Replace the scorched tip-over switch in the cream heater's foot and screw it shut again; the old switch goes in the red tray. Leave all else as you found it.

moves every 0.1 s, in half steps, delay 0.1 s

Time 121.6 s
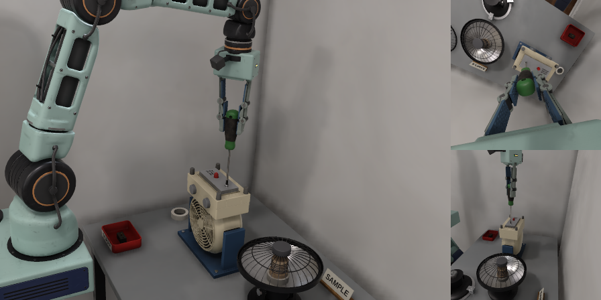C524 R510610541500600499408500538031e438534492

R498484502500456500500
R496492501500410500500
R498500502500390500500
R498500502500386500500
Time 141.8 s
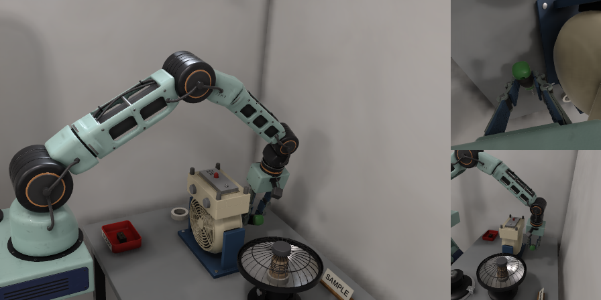C524 R531690566482596520412493453032e484574511

R503546488
R502534492
R501518496
R500506500498500500500
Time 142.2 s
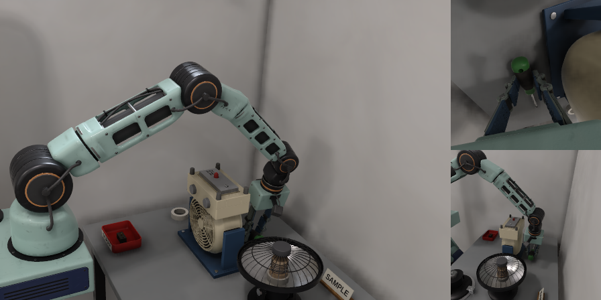C524 R532701563482596520412493453032e487580511

hold
hold
hold
R500500498500500500514
hold
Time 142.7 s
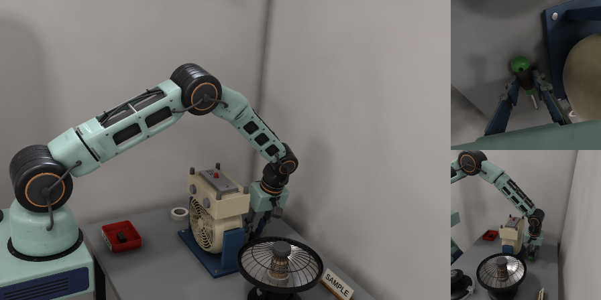C524 R532703563482596519412493453031e487580511

hold
hold
hold
hold
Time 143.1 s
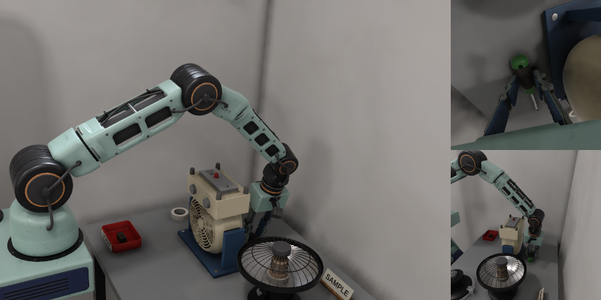C524 R532703562482596519412493453039e487580511

hold
hold
R500496500
R500478500
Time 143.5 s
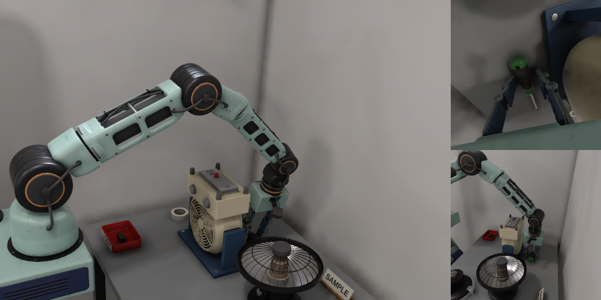C524 R532703562482596519412493453046e487580511

R502454502
R505424503
R507404504
R509394504
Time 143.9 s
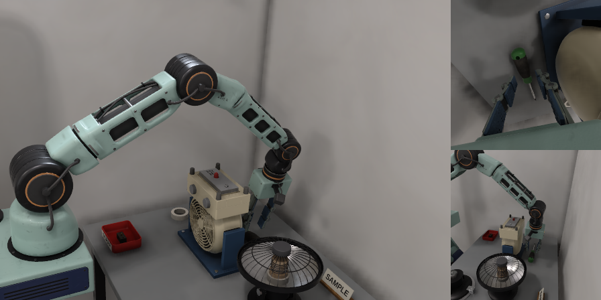C524 R533690563482596520412493453046e485575510

R513390507
R513390507
R511390506500500500529
R507388506
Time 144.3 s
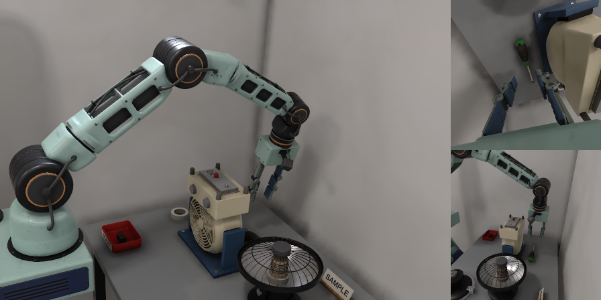C524 R535669564482596520412493453046e479565508

R505388503
R504396501
R504406501
R502430502
